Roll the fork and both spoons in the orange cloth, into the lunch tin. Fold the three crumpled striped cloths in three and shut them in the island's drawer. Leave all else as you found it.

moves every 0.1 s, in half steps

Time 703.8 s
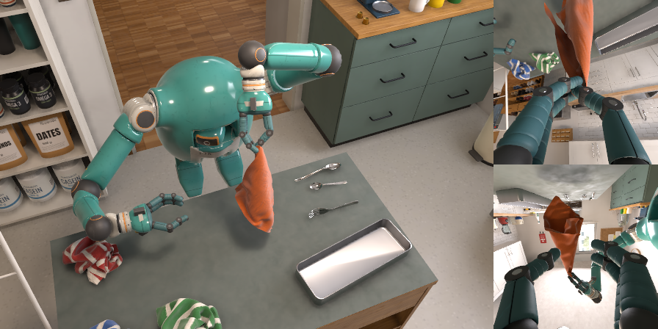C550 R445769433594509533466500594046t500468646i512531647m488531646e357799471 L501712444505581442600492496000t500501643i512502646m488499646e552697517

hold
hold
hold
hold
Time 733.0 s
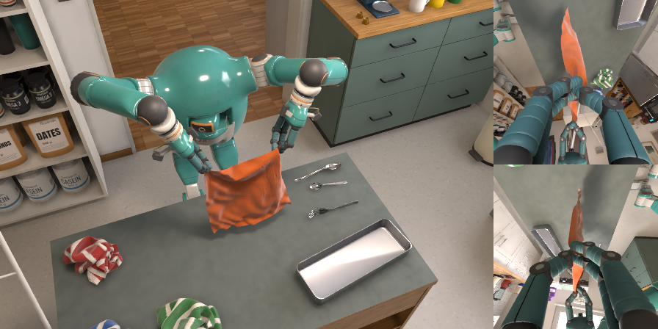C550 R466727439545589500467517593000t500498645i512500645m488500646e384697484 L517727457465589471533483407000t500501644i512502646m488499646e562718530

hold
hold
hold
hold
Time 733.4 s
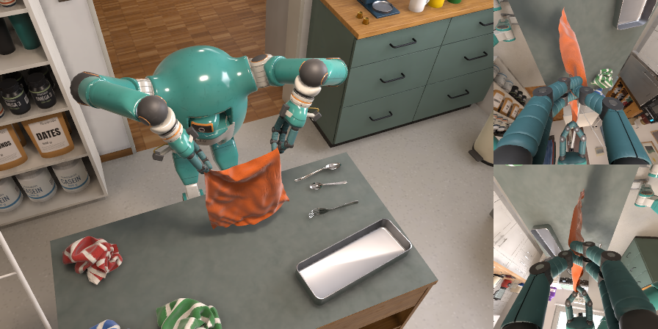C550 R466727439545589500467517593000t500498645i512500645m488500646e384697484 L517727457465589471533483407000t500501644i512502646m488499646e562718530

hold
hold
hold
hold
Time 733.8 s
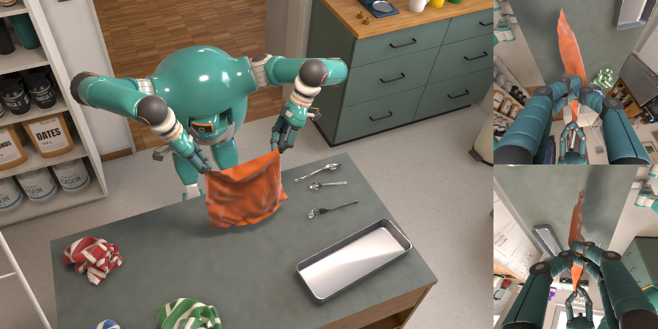C550 R466727439545589500467517593000t500498645i512500645m488500646e384697484 L517727457465589471533483407000t500501644i512502646m488499646e562718530

hold
hold
hold
hold
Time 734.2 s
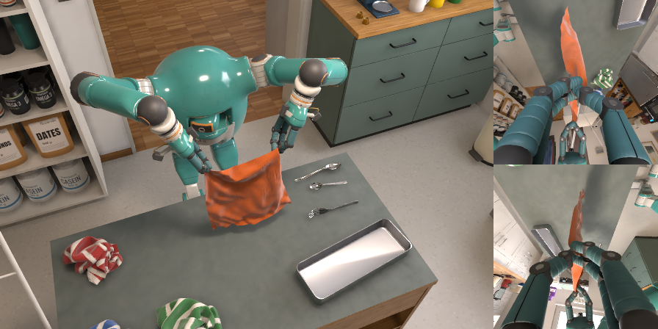C550 R466727439545589500467517593000t500498645i512500645m488500646e384697484 L517727457465589471533483407000t500501644i512502646m488499646e562718530

hold
hold
hold
hold
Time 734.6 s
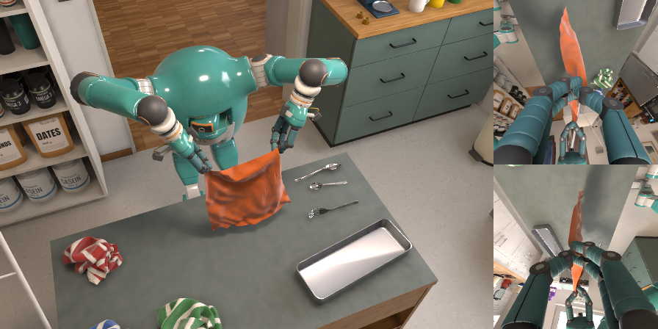C550 R466727439545589500467517593000t500498645i512500645m488500646e384697484 L517727457465589471533483407000t500501644i512502646m488499646e562718530

hold
B501500500
B509497500
B522492501
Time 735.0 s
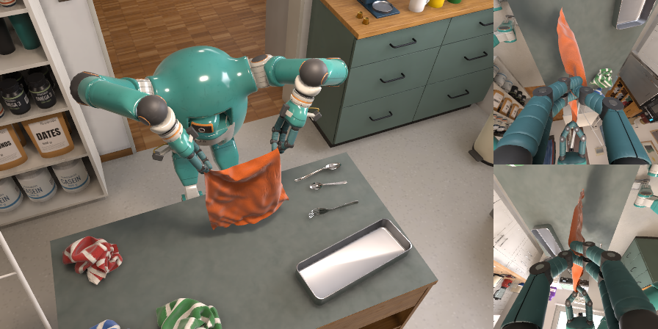C550 R466727438545589499467518593000t500498645i512500645m488500646e384697483 L517727456465589471533482407000t500501644i512502646m488499646e562718529

B535488501
B540487501
B535488501
Rt500524484 B521493501
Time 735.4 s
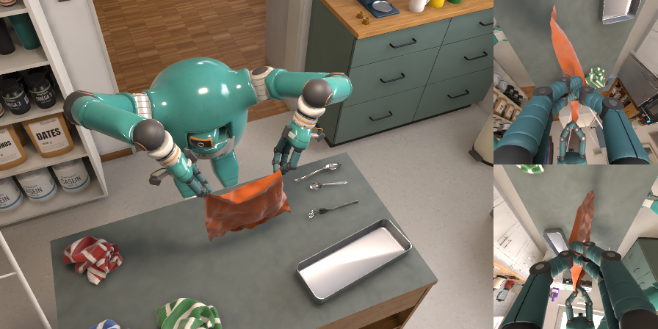C550 R467728418545589500466517593000t500499645i512500645m488500646e384697466 L518728437465589472533483407000t500501644i512502646m488499646e562718513

hold
hold
L500496508498500500500
hold
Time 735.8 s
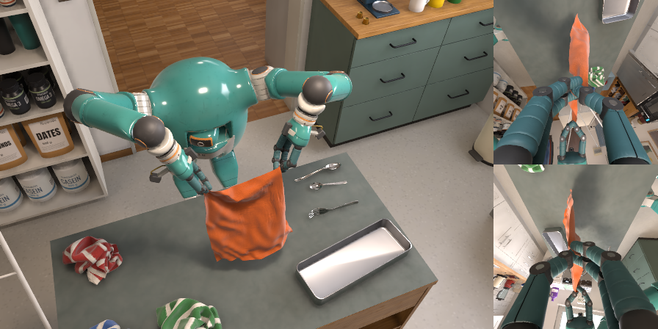C550 R467727421545589500466517592000t500499645i512500645m488500646e385697465 L518727439465589471533482407000t500501644i512502646m488499646e563718512

hold
R500500498
hold
hold
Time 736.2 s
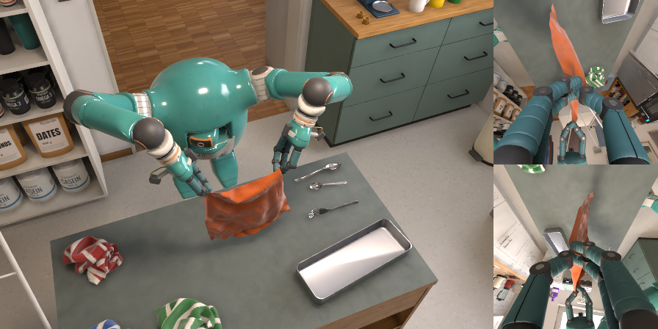C550 R467727420545589500466517593000t500499645i512500645m488500646e385697465 L518727438465589471533482407000t500501644i512502646m488499646e563718512

hold
hold
hold
hold
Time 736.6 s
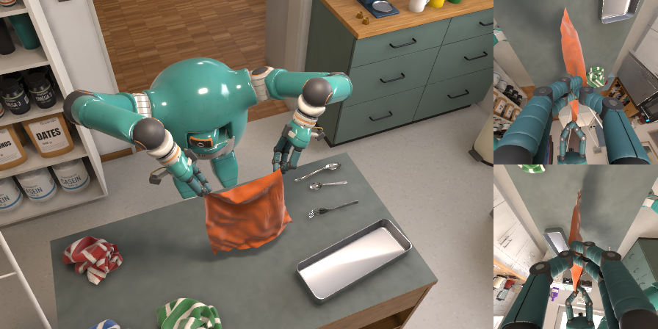C550 R467727420545589500466517593000t500499645i512500645m488500646e385697465 L518727438465589471533483407000t500501644i512502646m488499646e563718512

hold
hold
hold
hold
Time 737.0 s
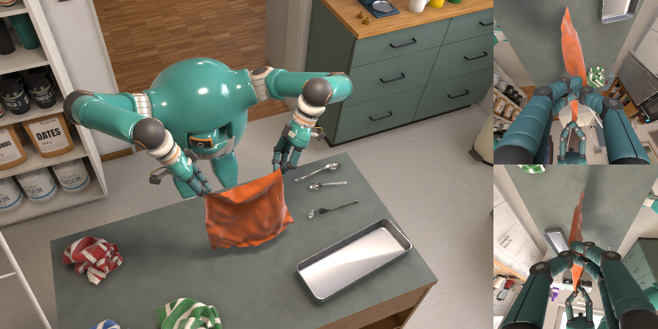C550 R467727420545589500466517593000t500499645i512500645m488500646e385697465 L518727438465589471533483407000t500501644i512502646m488499646e563718512

R497504482494500499500 L503504485495500497500
R495508466487502498500e495518485 L506508468491500494500
R494510458485502499500e494524479 L505510460488500492500
R494510456485502499500e494522481 L505508460486500492500
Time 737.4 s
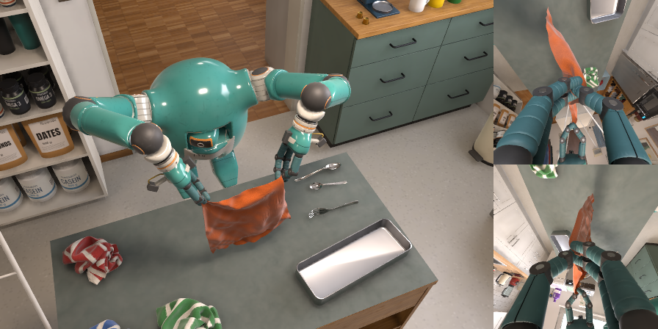C550 R466729413546588492467525591000t500499645i512500645m488500646e384700462 L519729431469588465532475409000t500501644i512502646m488499646e561718510

R496508458485502499500e495520485 L507508462486498492500
R494512460485502499500e495520485 L507510464488498492500
R494512460485502499500e496516489 L505510462488500492500
R495510462487502498500 L505508464488500492500
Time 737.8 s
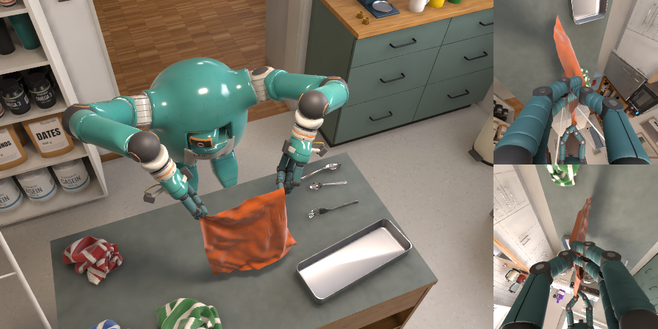C550 R465731402547586481469536588000t500499645i512500645m488500646e383705459 L520731422475586456531464412000t500501644i512502646m488499646e559719507

R498504478492500500500 L504504479
hold
L500500500498500498500
R500500500
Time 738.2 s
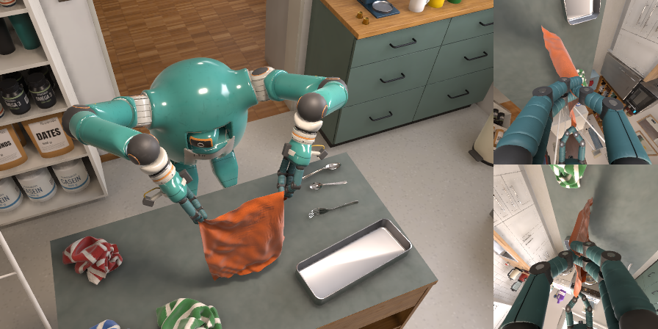C550 R465731402547586480469537587000t500499645i512500645m488500646e383705459 L521731421476586454531462413000t500501644i512502646m488498646e559719507

hold
hold
hold
R500500502 L500500502
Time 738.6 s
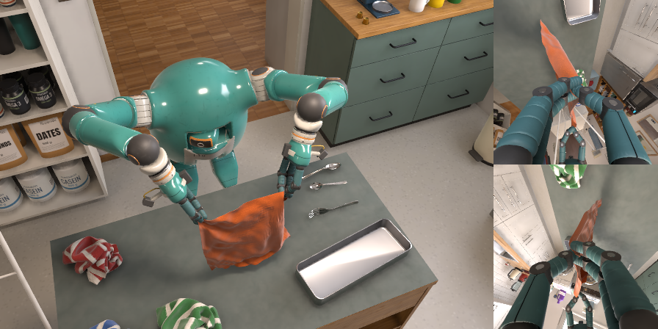C550 R465731402547586480469537587000t500499645i512500645m488500646e383705459 L521731421476586454531462413000t500501644i512502646m488498646e559719507

L499500504
hold
hold
hold
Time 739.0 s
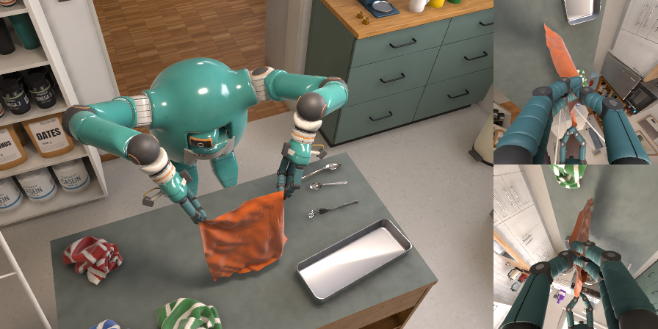C550 R465731402547586480469537587000t500499645i512500645m488500646e383705459 L520731422476586454531462413000t500501644i512502646m488498646e560719508

hold
hold
hold
R498500500 L504500501
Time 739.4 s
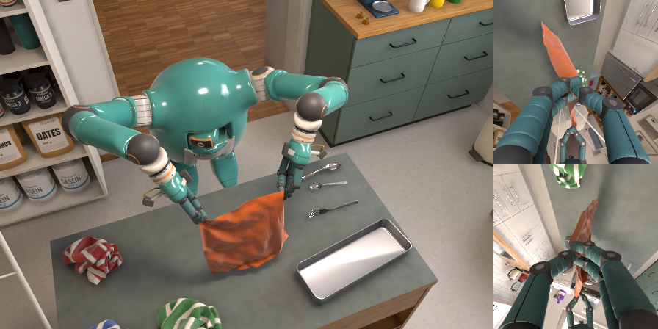C550 R465731402547586480469537587000t500499645i512500645m488500646e383705459 L521731422476586454531462413000t500501644i512502646m488498646e560719508

R494500499 L506500501
L504500501
R498500498
hold
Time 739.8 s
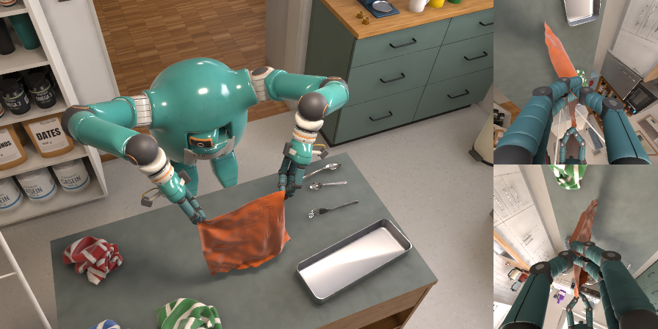C550 R464731401547586480469537587000t500499645i512500645m488500646e382705459 L521731422476586454531462413000t500501644i512502646m488498646e560720508

hold
hold
hold
hold
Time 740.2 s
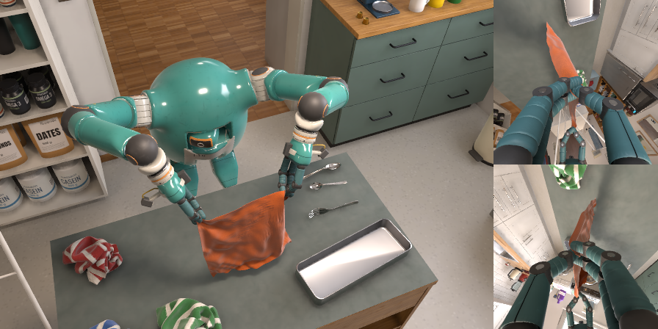C550 R464731401547586480469537587000t500499645i512500645m488500646e382705459 L521731422476586454531462413000t500501644i512502646m488498646e560720508

R496500499 L504498501
R493500497 L507498503
hold
hold
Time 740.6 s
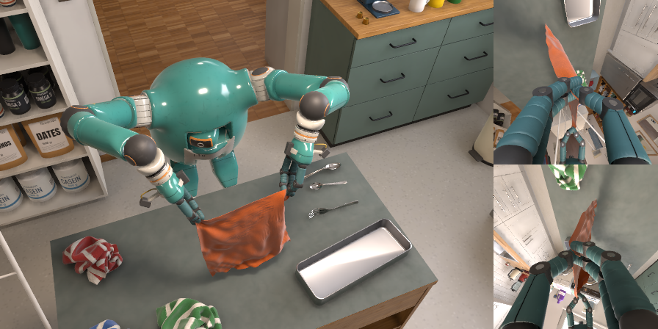C550 R463731401547586480469537587000t500499645i512500645m488500646e382705459 L522731422476586454531462413000t500501644i512502646m488498646e560720508

L502502500
hold
L500500500
hold
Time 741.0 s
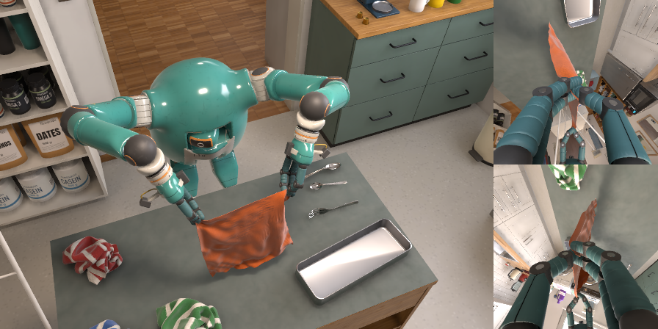C550 R463731401547586480469537587000t500499645i512500645m488500646e382705459 L522731422476586454531462413000t500501644i512502646m488498646e561720508

hold
hold
hold
R496500499 L504500501
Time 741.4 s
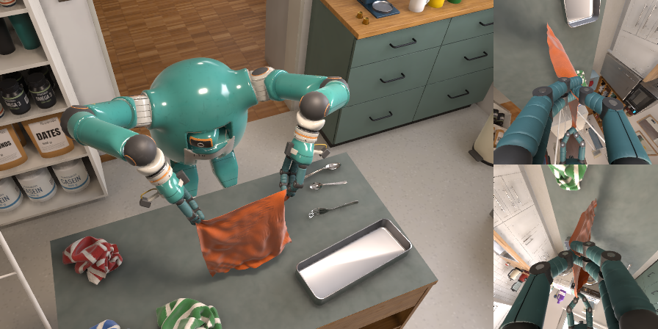C550 R463731401547586480469537587000t500499645i512500645m488500646e382705459 L522731422476586454531462413000t500501644i512502646m488498646e560720508

R493500497 L507500503
R494500499
hold
L502500500
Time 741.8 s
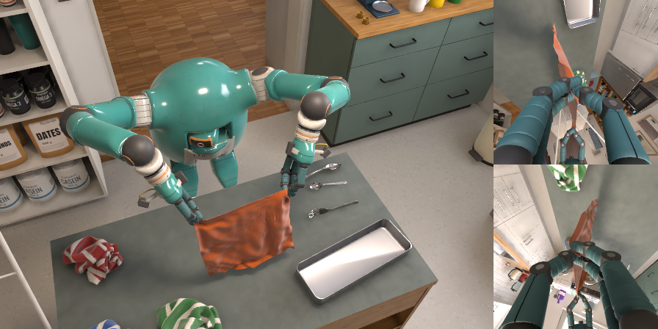C550 R462731401547586480469537587000t500499645i512500645m488500646e381705459 L523731423476586454531462413000t500501643i512502646m488498646e561720509

hold
hold
hold
hold
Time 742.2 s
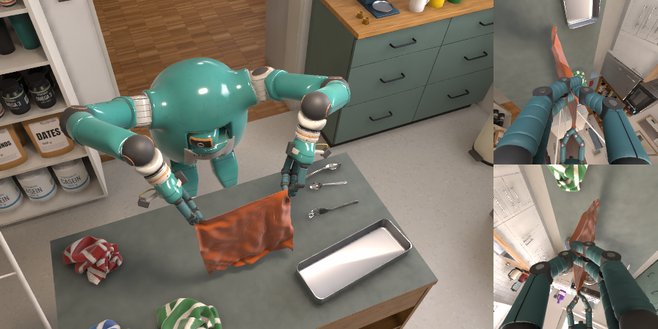C550 R462731401547586480469537587000t500499645i512500645m488500646e381705459 L523731423476586454531462413000t500501643i512502646m488498646e561720509

hold
hold
hold
hold
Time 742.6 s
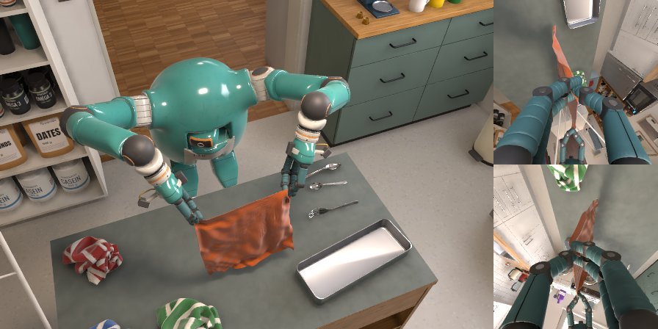C550 R462731401547586480469537587000t500499645i512500645m488500646e381705459 L523731423476586454531462413000t500501643i512502646m488498646e561720509

hold
hold
hold
hold
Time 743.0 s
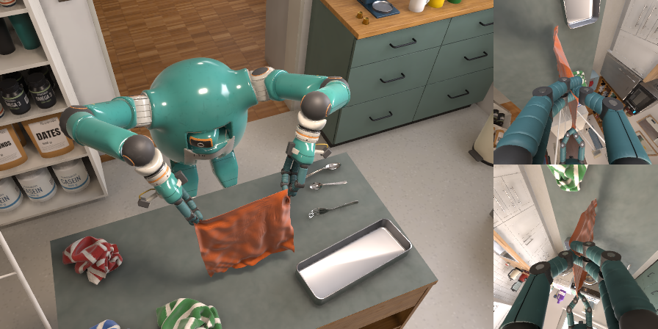C550 R462731401547586480469537587000t500499645i512500645m488500646e381705459 L523731423476586454531462413000t500501643i512502646m488498646e561720509

hold
hold
hold
hold
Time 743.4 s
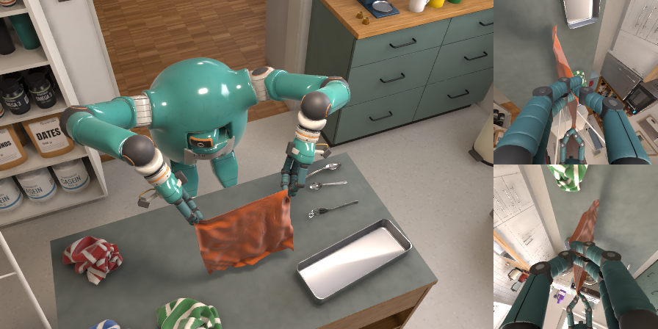C550 R462731401547586480469537587000t500499645i512500645m488500646e381705459 L523731423476586454531462413000t500501643i512502646m488498646e561720509

hold
hold
R513500471493504503500 L509500472497498494500
R524500444487506505500 L516500444494494489500
R525504442485506507500 L516502438493494485500
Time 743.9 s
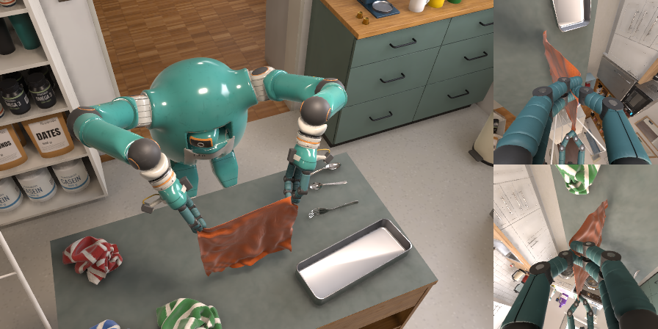C550 R465731393544586474470542586000t500499645i512500645m488500646e386705457 L526731415482586452531458415000t500501643i512501646m488498647e557719505

R521502453483506507500 L512498449491494483500
R515498471483506505500 L508498468491494485500
R509502484487504505500 L505500483491496487500
R503510495491504504500 L501512494
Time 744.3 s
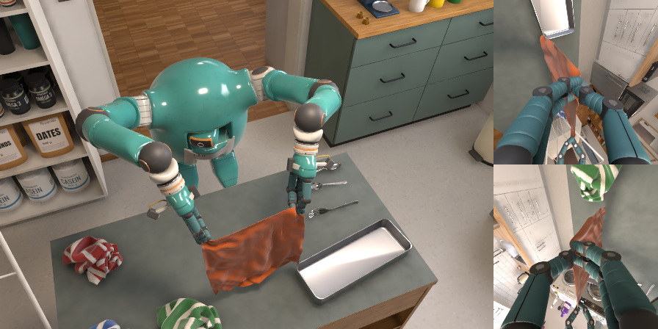C550 R468732387540584463471550582000t500499645i512501646m488500646e392705457 L527732408492584447529451418000t500501643i512501646m488498647e552718502

R499522504 L496522503497498496500
R496530509 L496532511
R494536513 L497536515
R495536515502500500500e478500504 L495536515502500502500
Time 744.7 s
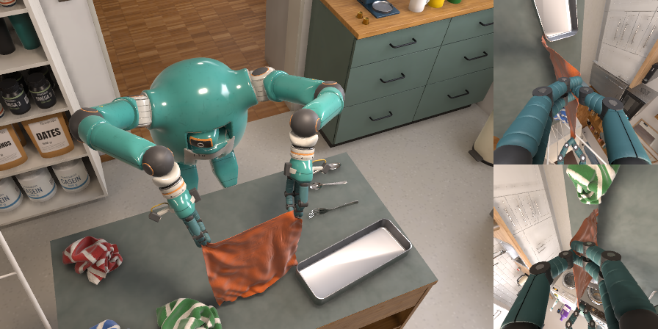C550 R467739389539584462472550582000t500499644i512501646m488500646e388706457 L527738411494584446529450419000t500501643i512501646m488498647e557721504

R495532517 L495532517
R494528520502500502500 L494532520504500501500
R492530522502500502500 L492530522
R490532524504500501500m500482489 L490532524504502501500
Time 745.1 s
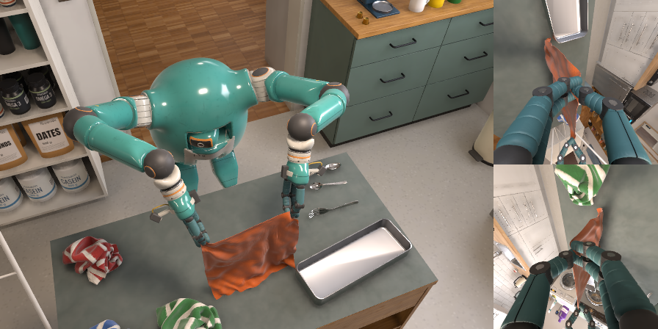C550 R466745394538585463471549582000t500499644i512501646m488500646e383706458 L525746415493585448530452418000t500501643i512501646m488498647e561724506

R489532527 L491532526
R491532526504500501500 L489532527504500501500
R491532528 L491534528
R490534531504500501500 L490534531504500501500
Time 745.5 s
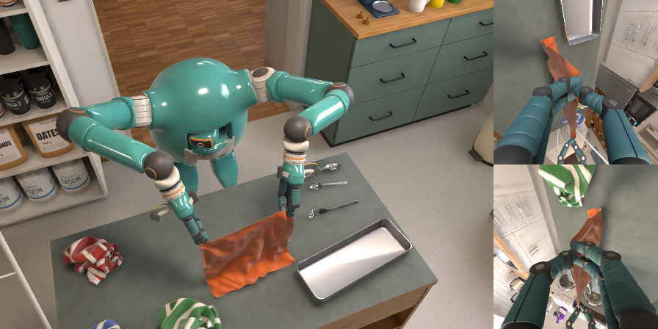C550 R463753400538586466471546584000t500499644i512501646m488500646e378707459 L523753421492586450530454416000t500501643i512501646m488498647e565726509

R488536533504500501500 L490536532505500503500
R488538533504500501500 L488538535505500503500e520506521
R488538535505500503500e475516499 L488538535504500501500
R487538537505500503500 L487538537504500501500
